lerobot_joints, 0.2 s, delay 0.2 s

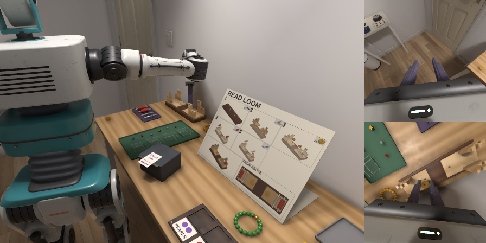R joints 31 78 -31 76 -99 88 -80, 398 -596 77, 0 1 -100, 96 -29 -1, 27. L joints 120 72 -103 127 -106 65 49, 516 262 314, 69 -14 -71, -20 -98 0, 46. Torso joints 401. Camera -737 -292 586, 86 -19 -47, -23 -97 -2
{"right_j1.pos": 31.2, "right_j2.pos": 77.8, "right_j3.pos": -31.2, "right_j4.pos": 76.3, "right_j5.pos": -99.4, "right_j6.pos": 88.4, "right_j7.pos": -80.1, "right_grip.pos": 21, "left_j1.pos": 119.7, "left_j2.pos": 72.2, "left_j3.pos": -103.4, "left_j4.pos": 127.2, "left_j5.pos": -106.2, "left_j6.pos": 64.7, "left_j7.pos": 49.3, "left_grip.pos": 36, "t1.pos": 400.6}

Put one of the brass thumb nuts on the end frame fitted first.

{"right_j1.pos": 31.0, "right_j2.pos": 77.6, "right_j3.pos": -31.5, "right_j4.pos": 76.1, "right_j5.pos": -100.0, "right_j6.pos": 87.9, "right_j7.pos": -80.1, "right_grip.pos": 11, "left_j1.pos": 119.7, "left_j2.pos": 72.2, "left_j3.pos": -103.4, "left_j4.pos": 127.2, "left_j5.pos": -106.2, "left_j6.pos": 64.7, "left_j7.pos": 49.3, "left_grip.pos": 36, "t1.pos": 400.6}
